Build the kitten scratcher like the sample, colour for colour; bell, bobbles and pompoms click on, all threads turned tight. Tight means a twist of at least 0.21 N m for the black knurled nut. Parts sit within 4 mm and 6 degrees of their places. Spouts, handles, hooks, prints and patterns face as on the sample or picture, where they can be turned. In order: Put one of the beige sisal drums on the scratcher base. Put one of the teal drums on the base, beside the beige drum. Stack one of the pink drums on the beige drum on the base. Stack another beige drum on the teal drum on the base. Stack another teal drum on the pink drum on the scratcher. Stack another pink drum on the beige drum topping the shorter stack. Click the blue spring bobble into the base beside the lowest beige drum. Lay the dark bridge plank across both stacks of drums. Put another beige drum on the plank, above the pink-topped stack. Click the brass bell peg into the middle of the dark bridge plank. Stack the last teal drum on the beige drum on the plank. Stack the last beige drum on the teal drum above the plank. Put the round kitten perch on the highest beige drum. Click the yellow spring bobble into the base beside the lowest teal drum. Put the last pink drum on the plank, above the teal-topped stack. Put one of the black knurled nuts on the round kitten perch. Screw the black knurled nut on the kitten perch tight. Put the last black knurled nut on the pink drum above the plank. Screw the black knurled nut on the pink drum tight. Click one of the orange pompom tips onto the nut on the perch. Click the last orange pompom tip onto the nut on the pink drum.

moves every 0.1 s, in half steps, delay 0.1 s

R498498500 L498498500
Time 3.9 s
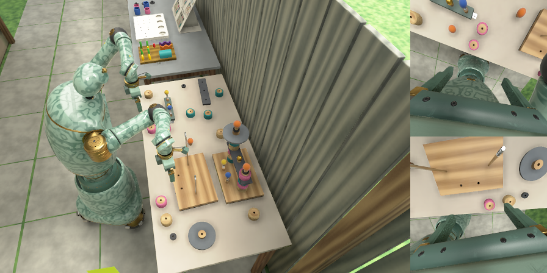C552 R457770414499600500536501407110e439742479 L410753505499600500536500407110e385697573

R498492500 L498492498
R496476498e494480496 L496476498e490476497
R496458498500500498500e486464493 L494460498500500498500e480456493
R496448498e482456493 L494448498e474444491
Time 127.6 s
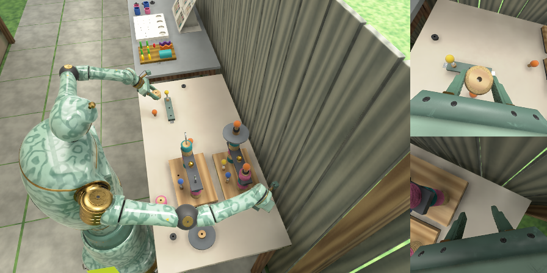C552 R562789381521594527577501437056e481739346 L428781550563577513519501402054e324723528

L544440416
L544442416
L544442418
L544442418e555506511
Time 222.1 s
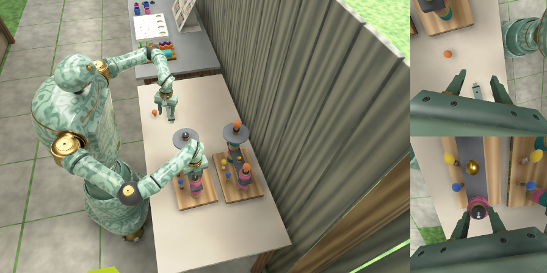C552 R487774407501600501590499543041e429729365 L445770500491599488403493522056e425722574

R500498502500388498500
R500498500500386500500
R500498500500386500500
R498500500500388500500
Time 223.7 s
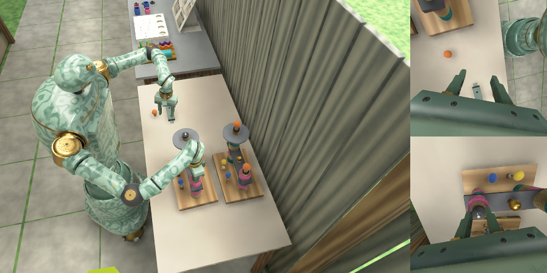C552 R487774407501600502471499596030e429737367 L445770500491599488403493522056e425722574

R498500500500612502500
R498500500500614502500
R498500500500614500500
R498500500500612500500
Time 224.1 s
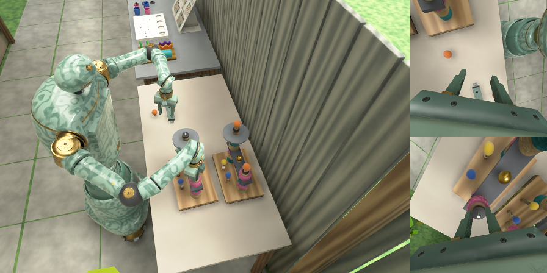C552 R488774407501600501551498586030e429732365 L445770500491599488403493522056e425722574

R498500500500614500500
R498500500500612500500
R498500500500612500500
R498500500500614500500
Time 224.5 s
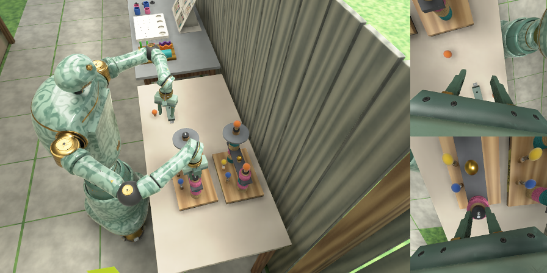C552 R488774407502600500598498522030e429727364 L445770500491599488403493522056e425722574

R498500500500614500500
R498500500500612500500
R498500500500612500500
R498500500500614500500
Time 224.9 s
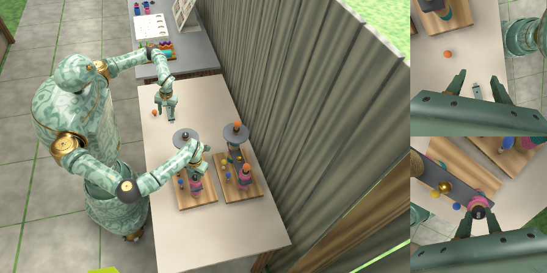C552 R488774407501600500583499444030e430722364 L445770500491599488403493522056e425722574

R498500500500614500500
R498500500500612500500
R498500500500612500500
R498500500500614500500
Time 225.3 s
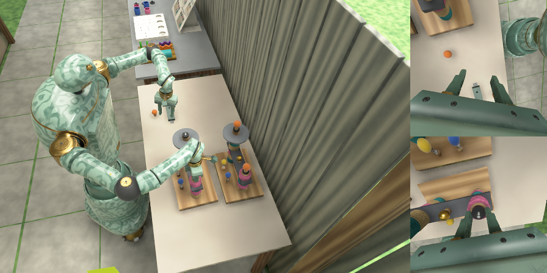C552 R488774408501600500515500401030e430717364 L445770500491599488403493522056e425722574

R498500500500614500500
R496500500500612500500
R496500500500612500500
R496500500500612500500
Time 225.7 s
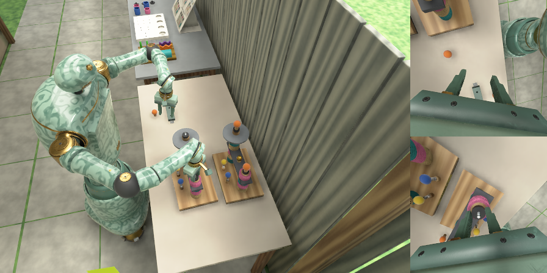C552 R488774408500600500438500422030e430712365 L445770500491599488403493522056e425722574

R496500500500612500500
R496500500500604500500
R496500500500566500500
R496500500500526500500
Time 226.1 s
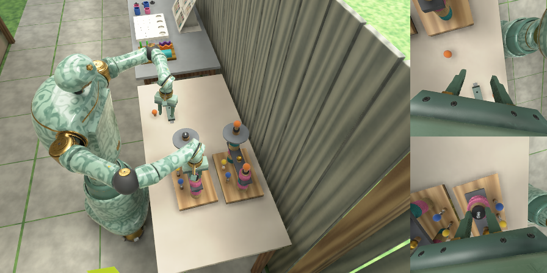C552 R488774408500600501401500490030e430707366 L445770500491599488403493522056e425722574

hold
hold
R498498500500500500500
hold
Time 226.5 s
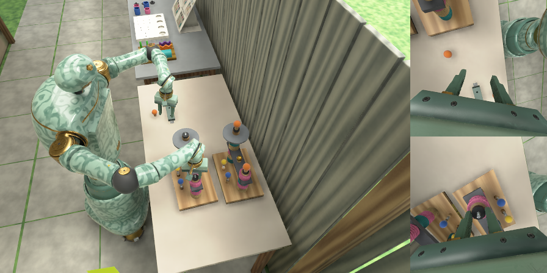C552 R488774408500600501400500502030e430706366 L445770500491599488403493522056e425722574

hold
hold
R498500500500496500510
R496500498500486500500
R496500500500450500500
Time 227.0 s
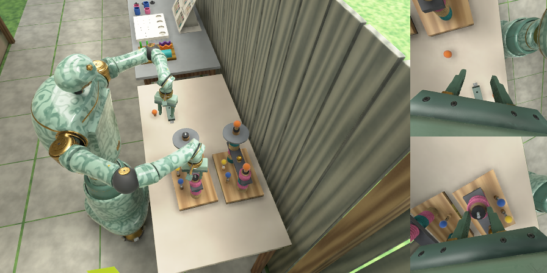C552 R488774408500600501400500501040e430706366 L445770500491599488403493522056e425722574

R498498500500410500500
R500498500500390500500
R500498500500388500500
R500500500500388500500
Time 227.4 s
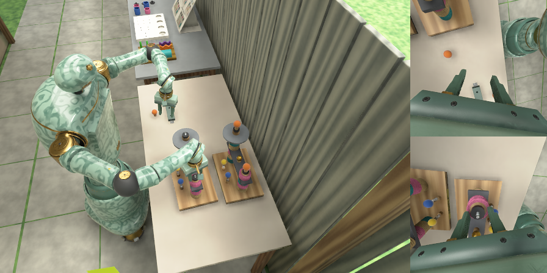C552 R487774408500600501419500441040e430710365 L445770500491599488403493522056e425722574

R500500500500388500500
R500498500500388500500
R498498500500388500500
R498498500500388500500
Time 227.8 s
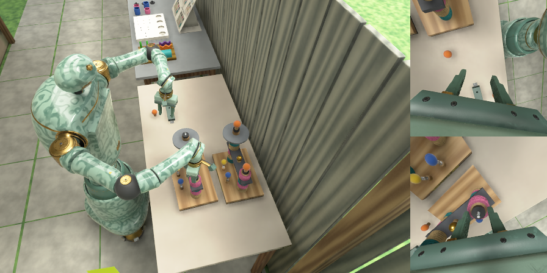C552 R488774408500600500488500401040e430715364 L445770500491599488403493522056e425722574

R500500500500388500500
R500500500500388500500
R500500500500386500500
R500498500500388500500
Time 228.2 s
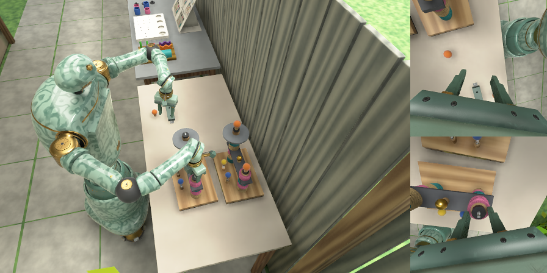C552 R487774408501600500564500423040e430720364 L445770500491599488403493522056e425722574

R498498500500386500500
R498498500500386500500
R500500500500388500500
R500500500500388500500
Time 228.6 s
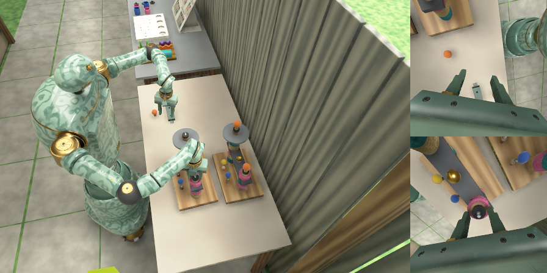C552 R487774407501600500600499495040e430725364 L445770500491599488403493522056e425722574

R500498500500388498500
R498498500500388498500
R498500502500386500500
R498500502500388500500
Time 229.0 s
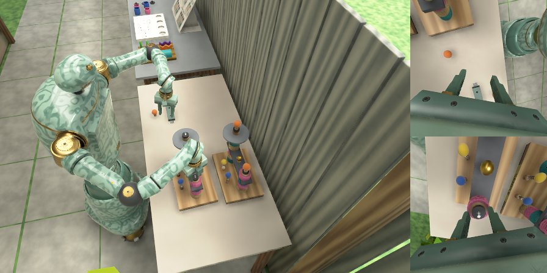C552 R487774407501600501572498569040e429730365 L445770500491599488403493522056e425722574

R500498500500386500500
R498498500500388500500
R498498500500388500500
R500500500500388498500
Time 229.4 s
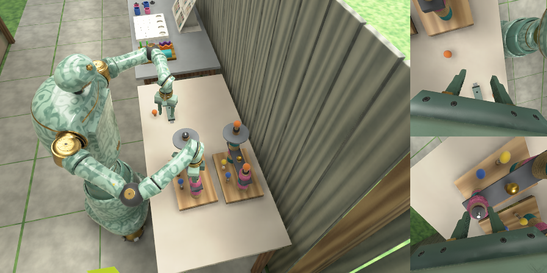C552 R487774407500600501499499600040e429735366 L445770500491599488403493522056e425722574

R500500500500386500500
R498498500500386500500
R498498500500396500480
R498498500500434498500
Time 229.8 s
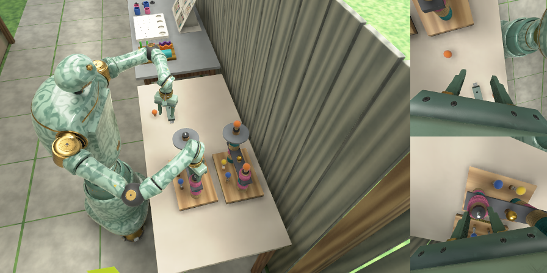C552 R487774407500600502426499568040e429739369 L445770500491599488403493522056e425722574

R500500500500484500500
R498500500500544500500
R498500500500586500500
R498500500500606500500
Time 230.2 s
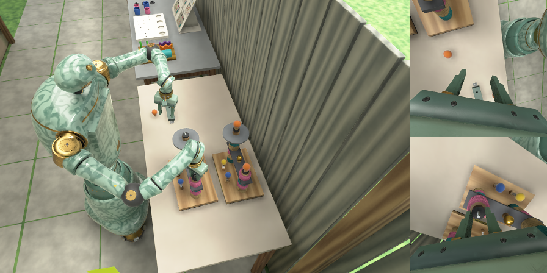C552 R487774407500600501427499569029e429740369 L445770500491599488403493522056e425722574

R498500500500612500500
R500500500500612500500
R500500500500610500500
R500500500500610500500
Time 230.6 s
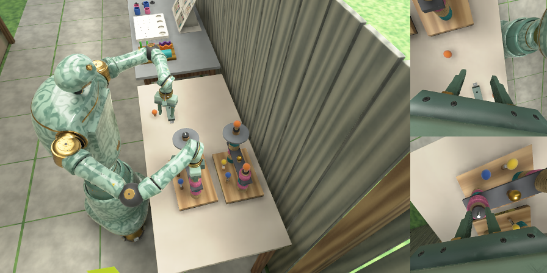C552 R487774407501600501499499600029e429735366 L445770500491599488403493522056e425722574

R498500500500608500500e500484494
R498500500500610500500
R498500500500610500500
R498500500500610500500
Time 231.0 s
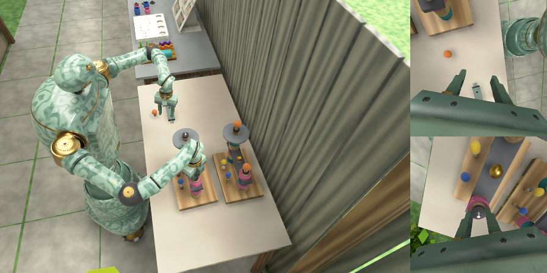C552 R487774407502600501571498571029e429731365 L445770500491599488403493522056e425722574

R498500500502608500500
R498500500502610500500
R498500500502610500500
R498500500500610500500
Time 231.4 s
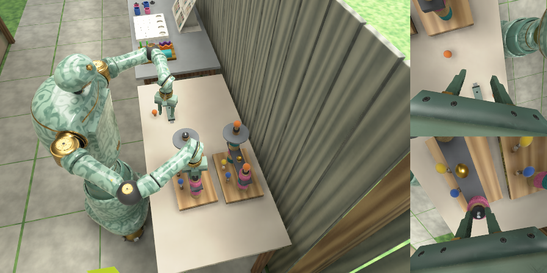C552 R488774407502600500600498499029e429726364 L445770500491599488403493522056e425722574

R498500500500610500500
R498500500500610500500
R498500500500610500500
R498500500500610500500
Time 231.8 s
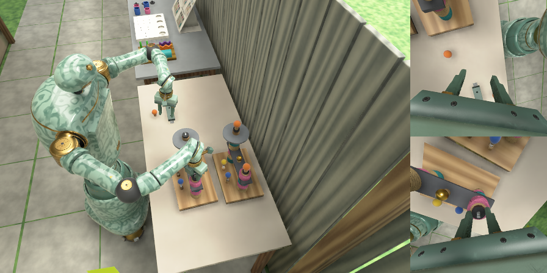C552 R488774408501600500570499428029e430721364 L445770500491599488403493522056e425722574

R498500500500610500500
R496500500500610500500
R496500500500608500500
R496500500500610500500
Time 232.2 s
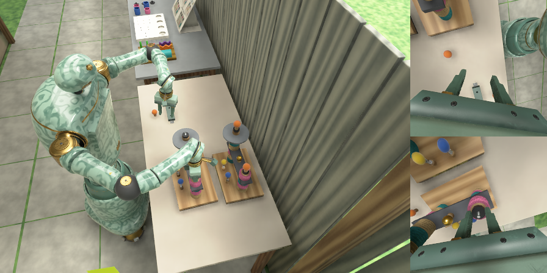C552 R488774408501600500497500400029e430716364 L445770500491599488403493522056e425722574

R496500500500602500500
R496500500500566500500
hold
hold
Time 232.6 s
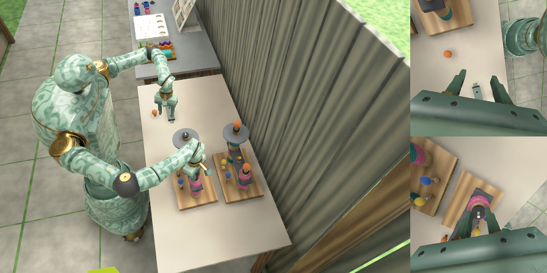C552 R488774408500600500443500418029e430712364 L445770500491599488403493522056e425722574

hold
R498498500500500500500
hold
hold
hold
R498498500500500500519
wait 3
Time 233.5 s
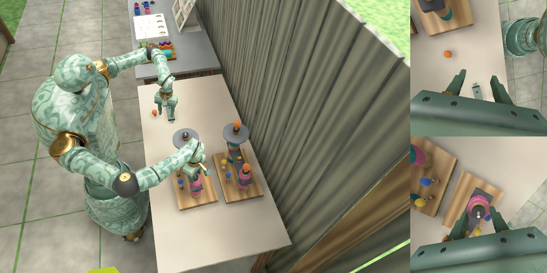C552 R487774408501600500443500418048e430712364 L445770500491599488403493522056e425722574

R500500500500490500500
R498500500500468500500
R498500500500446500500
R498498500500436500500
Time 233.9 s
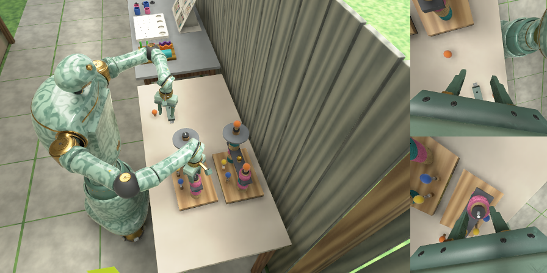C552 R487774408500600500451500413048e430713364 L445770500491599488403493522056e425722574

R500498500500446500500
R500498500500470500500
hold
R498498500
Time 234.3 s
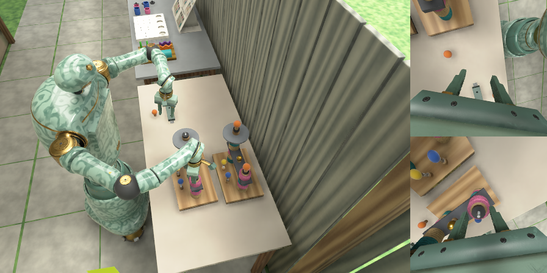C552 R487774408501600500485500401048e430715364 L445770500491599488403493522056e425722574

hold
R498490500 L496500504500502500500
R500470500 L493506512498508500500
R500454500 L483514525498514500500
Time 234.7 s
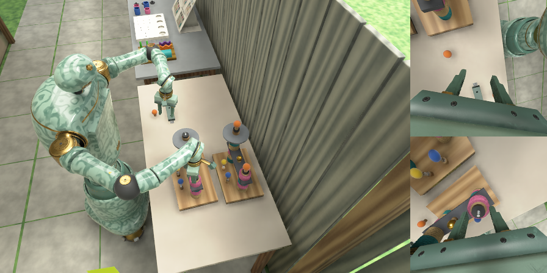C552 R487773408501600500485500401048e430715364 L445770501490599488403493523056e424722574

R498446500 L474524541496524500500
R498454502 L467532554496530500500
R498474502 L463536560496534502500
R500492500 L463538562496536502500
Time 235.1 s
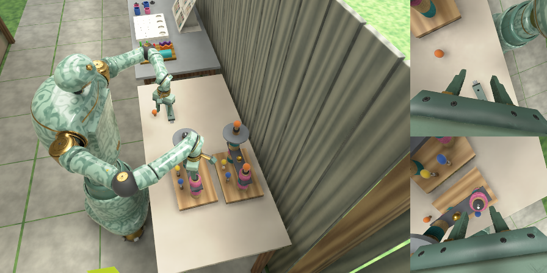C552 R487763408501600500485500401048e429709364 L439776510488598487409494541056e418726581

L463538562496536502500
L463536564494536502500
R498498500 L463536564494536502500
L463538564496536500500
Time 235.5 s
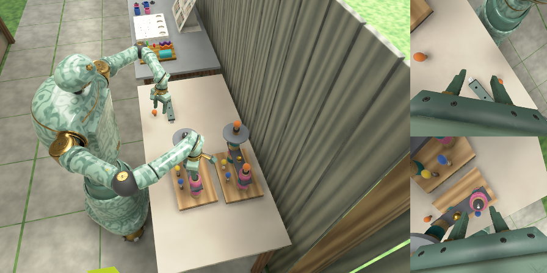C552 R487763408501600500485500401048e430709364 L431784523483598487423495563056e405730591

L461538562496534502500
L461536562496534502500
L463536562496536502500
L465536560496536500500
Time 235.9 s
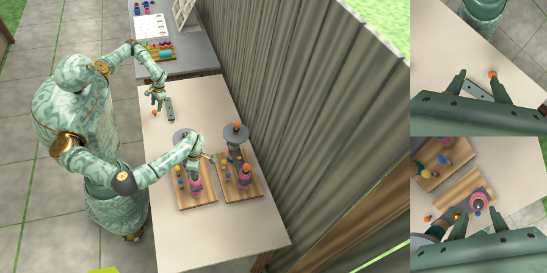C552 R487763408501600500485500401048e430709364 L423792536479597488441497581056e391730597

L467534560496534500500
L471528550496528502500
L478520535496520502500
L487512521498512500500
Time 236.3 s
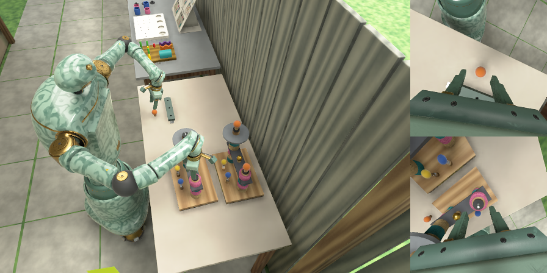C552 R487763408501600500485500401048e430709364 L417798547475596490461499592056e380727601

L494504508
L498500502
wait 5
L500500498
hold
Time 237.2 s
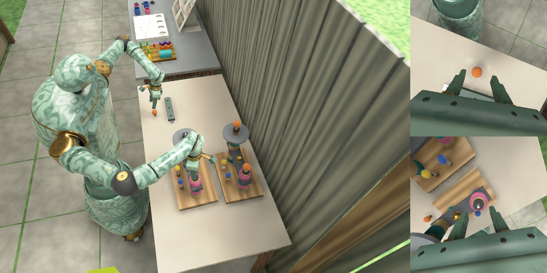C552 R487763408501600500485500401048e430709364 L416799549475596490464500593056e378726601

hold
hold
L500530500
L500562502
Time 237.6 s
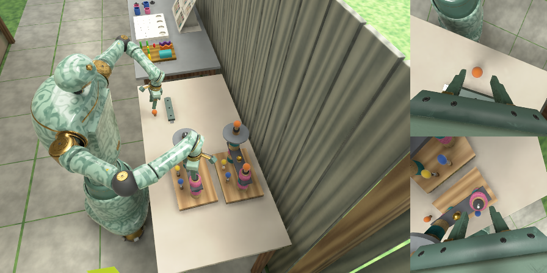C552 R487763408501600500485500401048e430709364 L416800549475596490464500593056e378726601

L500578502
L500572500
L498552498
L498532500
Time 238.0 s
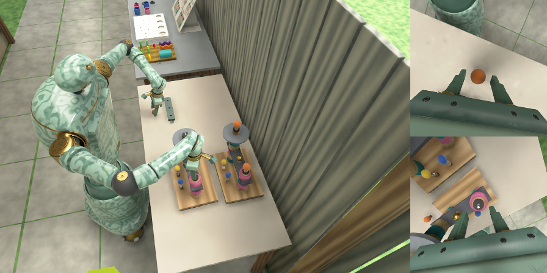C552 R487763408501600500485500401048e430709364 L416815549475596490464500593056e381732600

L500514500
hold
hold
L498498500500502500466
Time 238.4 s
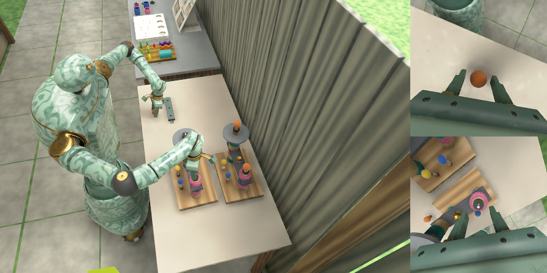C552 R487763408501600500485500401048e430709364 L416818549475596490464500593056e382734599

hold
L500500500500500500500
hold
hold
hold
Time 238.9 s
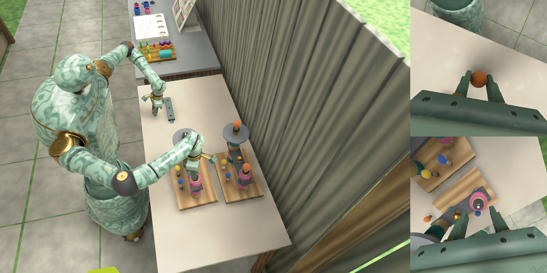C552 R487763408501600500485500401048e430709364 L416818549475596491464500593033e382734599

L500476500
L502452496500498500500
L509430481500492500500
L518422463500484500500
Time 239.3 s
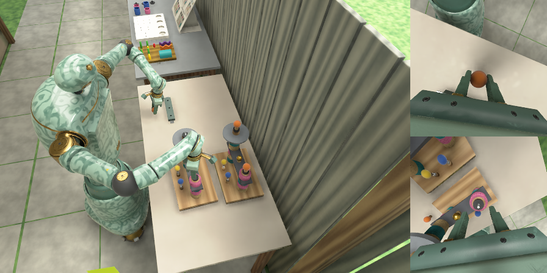C552 R487763408501600500485500401048e430709364 L416812548475596490463500593033e381732600

L531426442500474500500
L540434426500466502500
L546438419500464502500
L546438417500464500500e571504470
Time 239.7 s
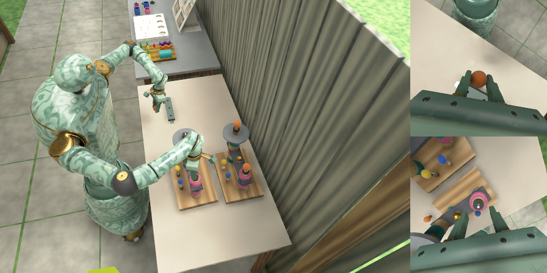C552 R487763408501600500485500401048e430709364 L424797536478596486445499584033e387732598

L546438417500464500500
L546436417498462500500
L546438419498462500500
L544438420498464500500
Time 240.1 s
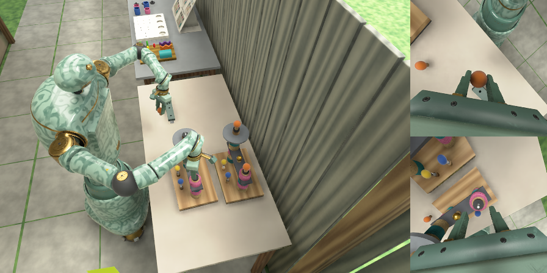C552 R487763408501600500485500401048e429709364 L434784519482596481425499566033e403732591

L546438417500464500500
L546438417500462500500
L546438419500462498500
L546438419498462498500
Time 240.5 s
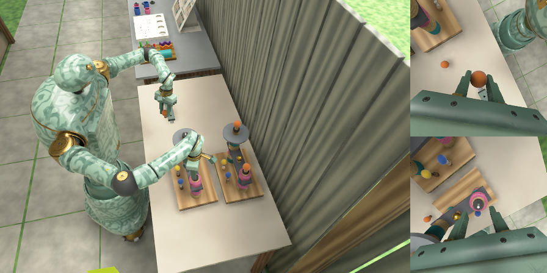C552 R487763408501600500485500401048e429709364 L444771502487597477410499544033e418727581

L546436419498462500500
L546438419500464500500
L546436419500464498500
L546438421498464498500
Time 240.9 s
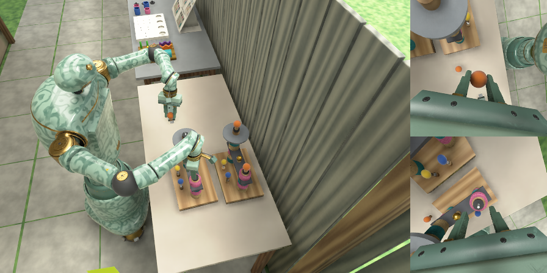C552 R487763408501600500485500401048e429709364 L454758485494597475402498519033e430718567

L546436419498462498500
L546436419498462498500
L546436419500462498500
L546438421500462500500
